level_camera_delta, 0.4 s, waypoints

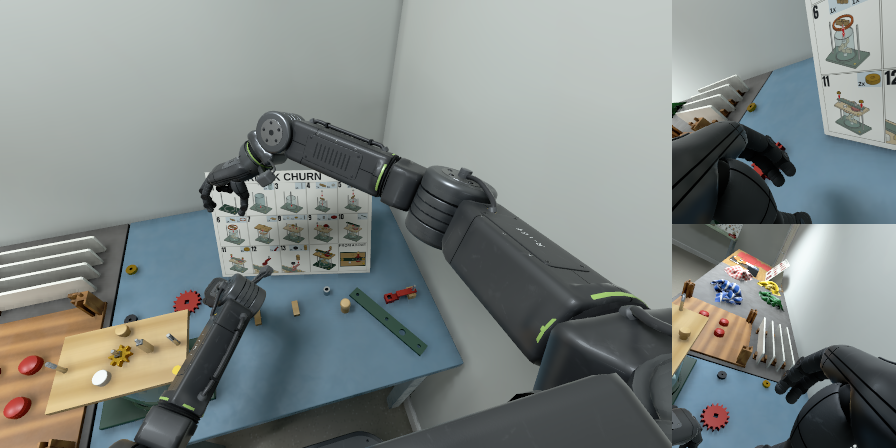R -216 475 412, -18 96 -20, -98 -16 12, 46, tips 13 10 104, 20 68 105, 5 69 105, -9 34 55, -18 33 50. L -254 718 335, 1 99 12, 88 5 -47, 31, tips 12 -17 104, 20 -61 105, 5 -61 105, -8 -34 55, -17 -33 50. Base. Camera 809, 0 79 62, 100 0 0

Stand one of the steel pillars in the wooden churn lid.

R499500499500500500499t500500500i500501500r500500499l500500500 L470527474487490501501t500500500i500500500m500501500r500501500l500500500 B500500500
